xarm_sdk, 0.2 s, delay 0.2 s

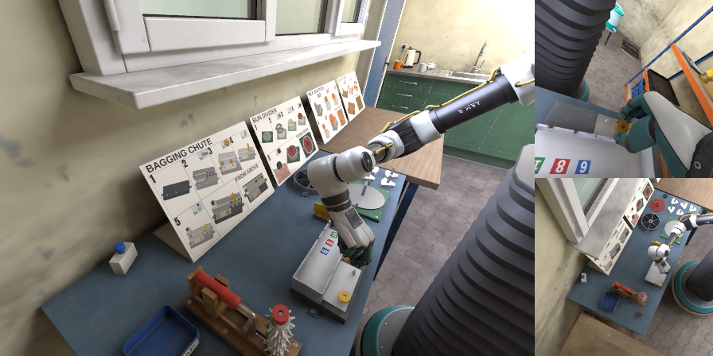R 362 -353 100, 1 0 -100, 6 100 0, 20, tips 15 29 124, 23 64 125, 6 64 126, -10 42 56, -22 42 51. Base. Camera 798 -217 586, -59 -59 -55, -73 69 4
arm.set_servo_cartesian([362.0, -352.7, 100.5, -179.9, 0.4, 176.7])
arm.set_gripper_position(180)
arm.move_thumb(15.2, 28.8, 124.0)
arm.move_index(23.4, 63.7, 125.0)
arm.move_middle(5.6, 64.5, 125.6)
arm.move_ring(-10.1, 42.3, 56.0)
arm.move_little(-21.8, 41.5, 51.0)
base.move(0.0, 0.0, 0.0)

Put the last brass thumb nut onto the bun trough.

arm.set_servo_cartesian([347.1, -333.2, 89.1, -180.1, -0.1, 187.7])
arm.set_gripper_position(48)
arm.move_thumb(15.2, 40.8, 121.0)
arm.move_index(23.4, 58.6, 124.0)
arm.move_middle(5.6, 57.0, 122.6)
arm.move_ring(-10.3, 42.6, 55.7)
arm.move_little(-21.4, 41.5, 51.2)
